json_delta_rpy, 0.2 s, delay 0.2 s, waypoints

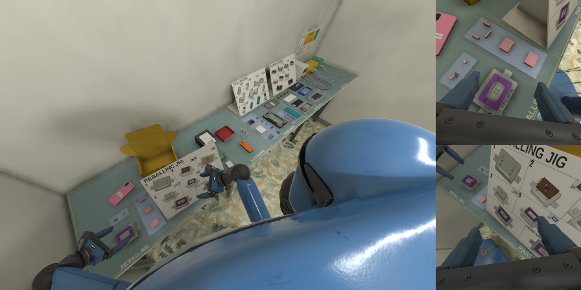R 358 -88 1067, 39 62 -68, 85 -53 0, 94. L 371 345 940, 36 -53 -77, -83 -56 -1, 94. Base. Camera 96 -34 1732, 53 -28 -80, -47 -88 0

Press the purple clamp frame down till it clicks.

{"right": {"position": {"x": -0.5, "y": -1.1, "z": -0.4}}, "left": {"position": {"x": -3.9, "y": -2.8, "z": 7.7}, "rotation": {"roll": -0.4, "pitch": 0.3, "yaw": 3.5}}, "base": {"forward": 0.2, "left": 0.3, "turn_left": 0.0}}
